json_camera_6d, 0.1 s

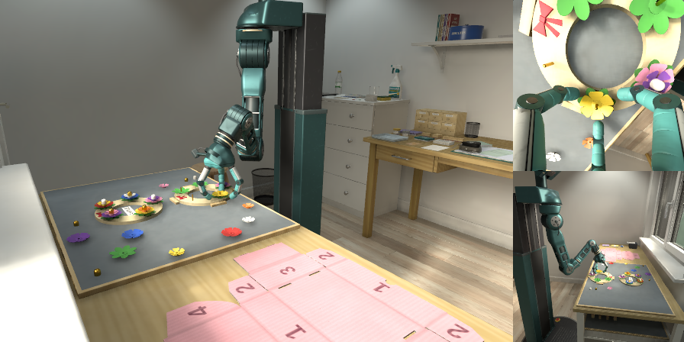R -110 72 1136, 0 96 28, 84 -15 52, 64, tips 0 -40 148, 35 20 147, -35 20 146. Base. Camera 416, 0 -96 -28
{"arm": {"position": [-0.110, 0.072, 1.136], "rotation": [-0.541, -0.231, 0.809, 0.841, -0.153, 0.519], "gripper": 0.064, "thumb": [0.000, -0.040, 0.148], "index": [0.035, 0.020, 0.147], "middle": [-0.035, 0.020, 0.146]}, "base": [0.000, 0.000, 0.000]}

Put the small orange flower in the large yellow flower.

{"arm": {"position": [-0.110, 0.072, 1.136], "rotation": [-0.541, -0.231, 0.809, 0.841, -0.153, 0.519], "gripper": 0.064, "thumb": [0.000, -0.041, 0.148], "index": [0.034, 0.019, 0.147], "middle": [-0.034, 0.019, 0.146]}, "base": [0.000, 0.000, 0.000]}
